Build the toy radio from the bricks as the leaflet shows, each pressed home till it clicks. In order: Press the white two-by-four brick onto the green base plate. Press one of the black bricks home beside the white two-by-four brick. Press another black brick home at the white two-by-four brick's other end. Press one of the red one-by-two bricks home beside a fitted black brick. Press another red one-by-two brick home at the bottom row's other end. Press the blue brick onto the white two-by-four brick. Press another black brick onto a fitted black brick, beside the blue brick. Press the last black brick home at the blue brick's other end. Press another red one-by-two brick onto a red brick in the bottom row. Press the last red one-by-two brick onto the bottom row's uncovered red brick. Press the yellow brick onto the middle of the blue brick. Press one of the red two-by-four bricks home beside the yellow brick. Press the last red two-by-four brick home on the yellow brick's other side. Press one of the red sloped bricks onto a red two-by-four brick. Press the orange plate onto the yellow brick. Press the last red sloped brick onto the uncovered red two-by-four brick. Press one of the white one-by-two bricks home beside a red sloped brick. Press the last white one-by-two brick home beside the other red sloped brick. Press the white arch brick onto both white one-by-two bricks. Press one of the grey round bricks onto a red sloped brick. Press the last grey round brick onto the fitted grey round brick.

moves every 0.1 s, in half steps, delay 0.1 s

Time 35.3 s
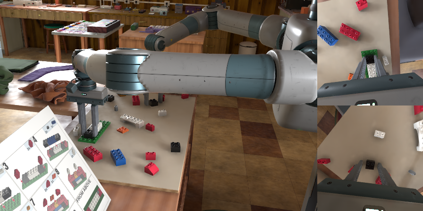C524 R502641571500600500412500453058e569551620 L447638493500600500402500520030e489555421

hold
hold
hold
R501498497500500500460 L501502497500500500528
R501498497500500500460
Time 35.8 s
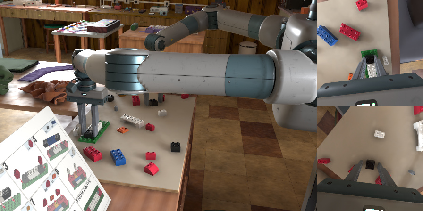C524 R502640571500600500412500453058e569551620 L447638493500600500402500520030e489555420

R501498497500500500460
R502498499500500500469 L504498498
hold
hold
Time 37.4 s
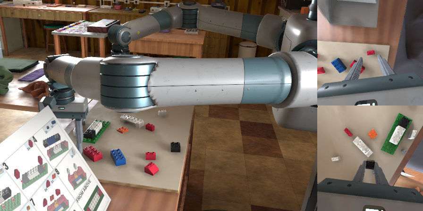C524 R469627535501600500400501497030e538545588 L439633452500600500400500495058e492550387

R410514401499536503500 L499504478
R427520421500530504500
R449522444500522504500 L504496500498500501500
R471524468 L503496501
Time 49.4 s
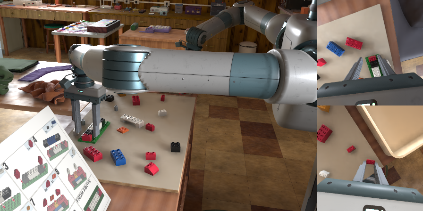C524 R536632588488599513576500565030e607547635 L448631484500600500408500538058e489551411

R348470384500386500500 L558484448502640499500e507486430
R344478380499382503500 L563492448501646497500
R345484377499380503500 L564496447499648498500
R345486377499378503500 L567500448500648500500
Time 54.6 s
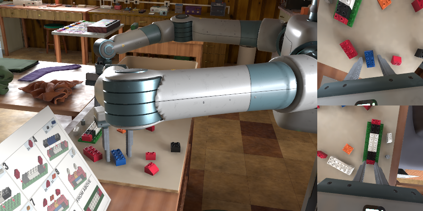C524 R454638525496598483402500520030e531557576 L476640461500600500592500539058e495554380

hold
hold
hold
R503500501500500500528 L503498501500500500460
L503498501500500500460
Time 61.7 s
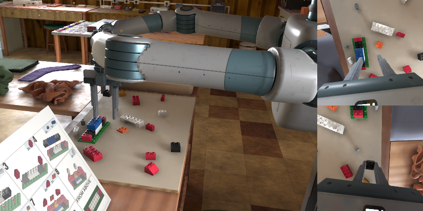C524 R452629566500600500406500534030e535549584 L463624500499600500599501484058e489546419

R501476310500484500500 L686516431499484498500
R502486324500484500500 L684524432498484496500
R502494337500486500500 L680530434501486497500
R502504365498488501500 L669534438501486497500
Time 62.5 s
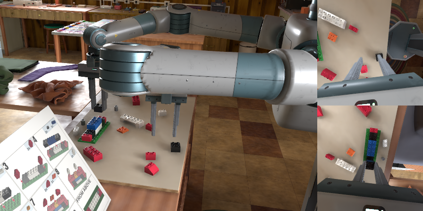C524 R452626518500600500402500520030e525546561 L515631481499600501600501499058e490548401

L539514488
R503502501
hold
hold
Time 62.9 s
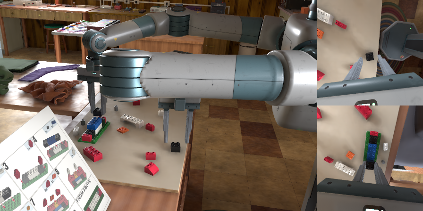C524 R452628516500600500402500520030e525548559 L523634478500600500600500501058e490550402

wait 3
R504498503
R503498505 L502500504
hold
hold
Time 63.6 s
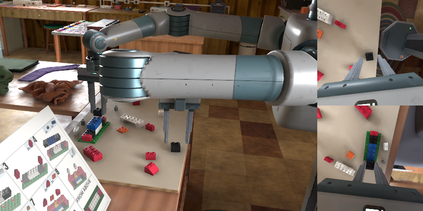C524 R452628516500600500402500520030e525548560 L523634478500600500600500501058e490551402

R503498501
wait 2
R504512500
R506524499
R505536497
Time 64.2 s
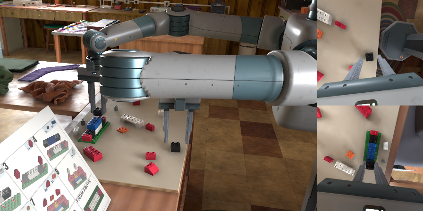C524 R452629517500600500402500520030e525549560 L523634478500600500600500501058e490551402

R504538495
R503524494
R506508494
R507502501
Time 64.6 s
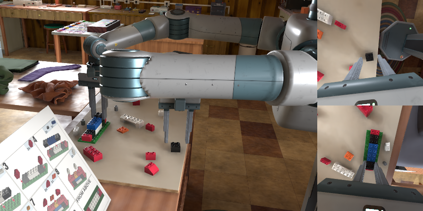C524 R452633516500600500402500520030e525551559 L523634478500600500600500501058e490551402

R506502506
R502502504
R497504499
R503504496
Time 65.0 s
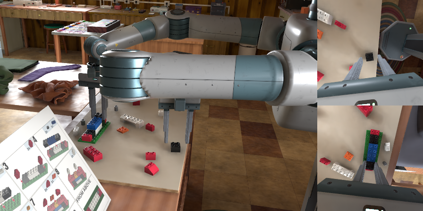C524 R452634516499600500402499520030e525551560 L523634478500600500600500501058e490551402

R507508496 L501500502
R506524499 L498512501
R504542500 L498524501
R503544501 L498532501
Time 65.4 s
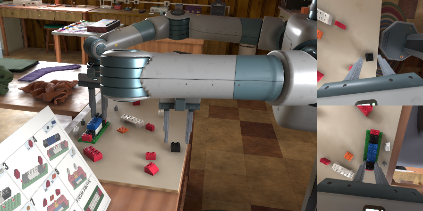C524 R452634516499600501402499520030e525551559 L523634478500600500600500501058e490551402

R503538501 L498532501
R503522501 L498526501
R503506501 L496516502
R503504501
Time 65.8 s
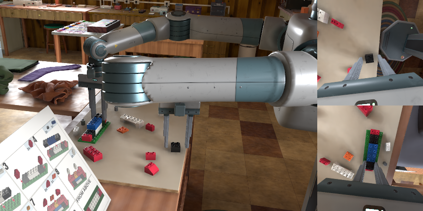C524 R452634516500600500402500520030e524552558 L523639478500600500600500501058e490555402

hold
R504502500
hold
hold
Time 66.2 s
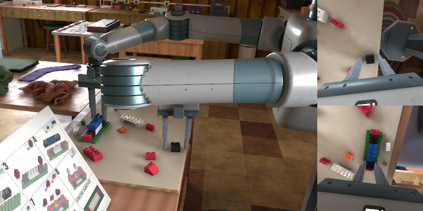C524 R452634516500600500402500520030e524552559 L522640478500600500600500501058e490555402

hold
R503502501500500500528 L503500501500500500460
L503500501500500500460
L503500501500500500460
L503500501500500500469
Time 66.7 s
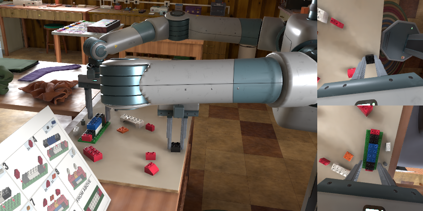C524 R452635516500600500402500520058e524552559 L522640478500600500600500501031e490555402

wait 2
R503492501 L498482501
R503478501 L490450503
R512460509500506500500 L457428510500504500500
R525444525500516500500 L409424517501508502500
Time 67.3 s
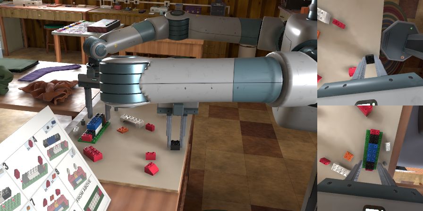C524 R452633516500600500402500520058e525551559 L521637478500600500600500501030e490554402

R550444555500534500500 L364436526500512500500e505454484
R576456586500554500500 L336448533500512500500
R600474616500572500500e566462642 L321460536498514501500
R616488633497582499500e580466652 L318466538499514503500
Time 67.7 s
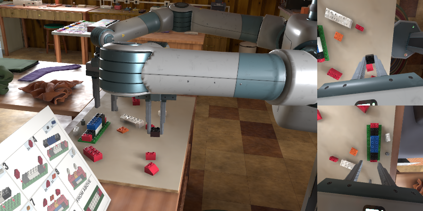C524 R459626524500600501407499538058e528545569 L502627482501600500600499495030e490546399

R624498640497588499500 L318474538500516504500
R627506641499590498500 L319480535502514504500
R627512641499590498500 L327490533502514504500
R626518639499590498500 L341500530502512504500e494514574
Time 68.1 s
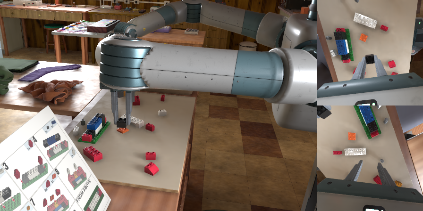C524 R477625546499600500434499575058e542540593 L473623488501600500599499487030e490545404

R626522639499588498500 L363508524500512504500
R622526636499588498500e625506608 L386514521500510504500
R617526627501582497500e619510593 L419520514
R606526615501574497500e610510577 L452524508
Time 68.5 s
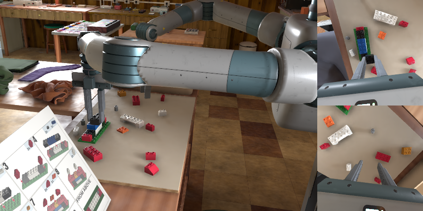C524 R496629567499600500475500597058e561540613 L452624492501600500598499481030e489547414

R589526597501564497500 L479522503
R574524581499552498500
R554520557500538500500 L499506498
R534512534500524500500
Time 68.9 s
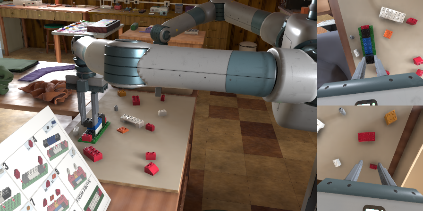C524 R509633583500600500509500600058e578541624 L448627493500600500598500481030e489550418

hold
R506500503502504499500
hold
hold
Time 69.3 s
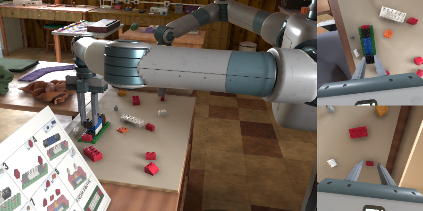C524 R512634586500600500516500599058e583543627 L448627493500600500598500481030e489550418

hold
hold
hold
R500496496 L503496496
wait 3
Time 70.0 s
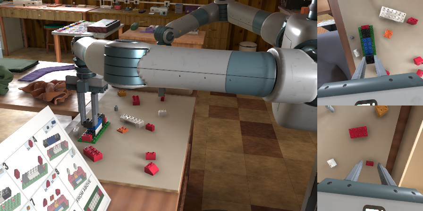C524 R512634586500600500516500599058e583542627 L448627493500600500598500481030e489550418

R501498497 L501498497
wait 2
L501512497
L498526496
L499538498
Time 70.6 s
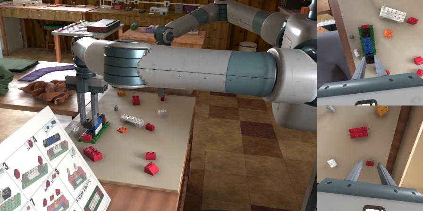C524 R512634586500600500516500599058e583542627 L448628493500600500598500481030e489550418

L498540501
L499526503
L498508505
L499502498
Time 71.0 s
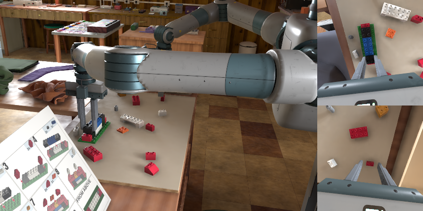C524 R512634586500600500516500599058e583542627 L447633493500600500598500481030e489553419

L501504493
L505502493
L508502498
L502502499
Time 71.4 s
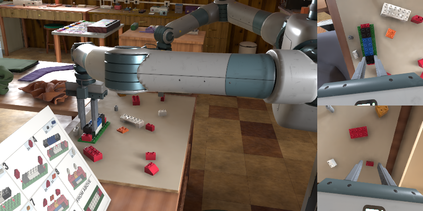C524 R512635586500600500516500599058e583543627 L447633493500600500598500480030e489554419

R501498497 L497506499
R501510497 L499524498
R500524500 L503540496
R499534498 L503544496
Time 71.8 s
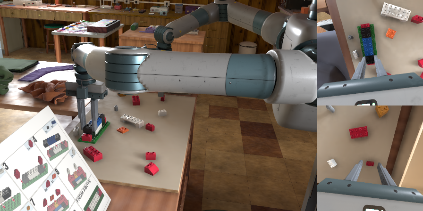C524 R512636586500600500516500599058e582543627 L447634493500600500598500481030e489555420

R499534498 L503536496
R499526498 L503520496
R497516499 L503504496
L503502496
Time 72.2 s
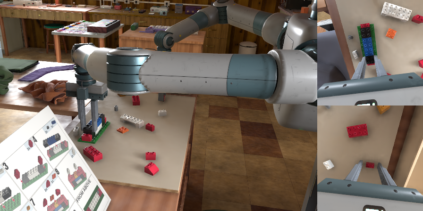C524 R512640586500600500516500599058e581545626 L447634493500600500598500481030e489555420

L503500496
hold
hold
hold
hold
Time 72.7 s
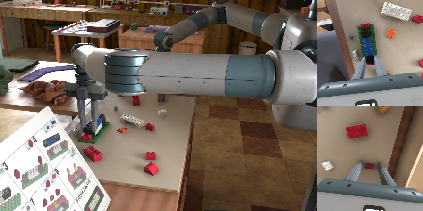C524 R512641586500600500516500599058e581546627 L447634493500600500598500481030e489555419

R501498497500500500460 L503500496500500500528
R501498497500500500460
R501498497500500500460
R504498498500500500490
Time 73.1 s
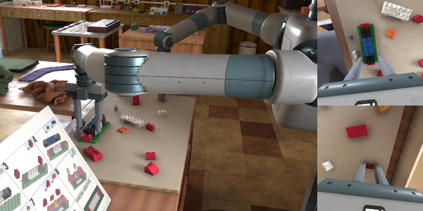C524 R512641586500600500516500599030e581546627 L447634493500600500598500481058e489555419

R500482496500500500490 L508480498500502500500e498488505
R498450492500504500490 L517450498500504500500e501468497
R476430472500518500500e472464481 L548432497500514500500
R446426438500544500500e435462460 L597434495500526500500
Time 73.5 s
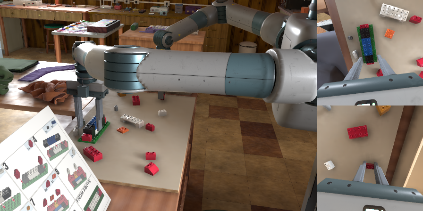C524 R511636585500600500519500598030e581543626 L449629493500600500598500479058e489551418

R413438404500568500500e393462433 L640452494500538500500
R390450382502586499500e371470413 L666472492500544500500
R381462373502594499500e362478397 L671490491501544497500
R377468371501596502500e365480387 L662498492501542497500
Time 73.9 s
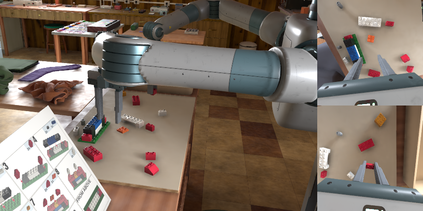C524 R499628572501600500550500587030e570538619 L468623493499600500592501462058e489546411

R378474368501598502500 L645504494501538497500
R377480366501598502500 L622508495499532498500
R378486368501598502500 L591508496499524498500
R379492370501598502500 L555506497
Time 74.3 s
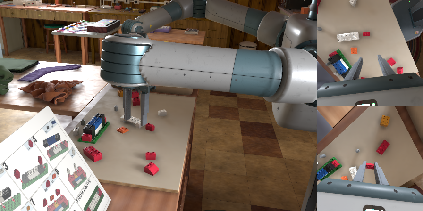C524 R479624552501600500586499551030e549535601 L490624492499600500583501444058e490545407

R387496377499592503500
R396498388500584504500
R412504405500572504500
R428512423502560504500
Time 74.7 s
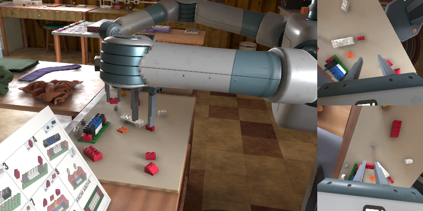C524 R462624533501600500600499505030e534537579 L494625492499600500581500441058e489545408

R450518445501542502500
R471522468501526502500
R488518486
R498512496
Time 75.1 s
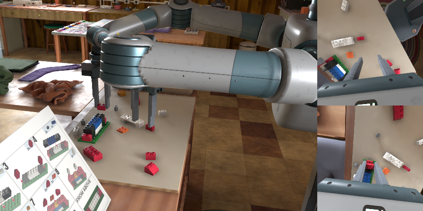C524 R454627525501600500598499482030e527541565 L494625491500600500580500441058e489545408

hold
hold
hold
hold
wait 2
